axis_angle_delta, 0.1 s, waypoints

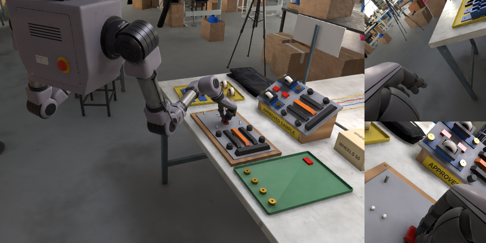R 550 -351 47, 0 0 -100, 75 -67 0, 0, tips 15 41 124, 21 52 125, 5 50 125, -11 40 66, -27 38 60. L 440 300 131, 0 0 -100, -100 0 0, 96, tips 15 12 123, 26 -105 124, 5 -106 125, -16 -106 122, -40 -102 103. Base. Camera -691 -736 773, 77 38 -50, 45 -89 2

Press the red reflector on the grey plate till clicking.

right position: -0.7 0.2 -2.0; rotation: -0.91 0.01 0.42 0.6; thumb: 0.4 3.3 -1.7; index: -0.1 -1.7 -0.8; middle: 0.0 -1.5 -0.9; ring: 0.0 0.0 -0.3; little: 0.0 0.0 -0.2
left position: 0.0 0.0 0.1; rotation: -0.81 0.07 -0.58 0.3; thumb: 0.0 0.0 0.0; index: 0.0 0.0 0.0; middle: 0.0 0.0 0.0
base: 0.0 0.0 0.0
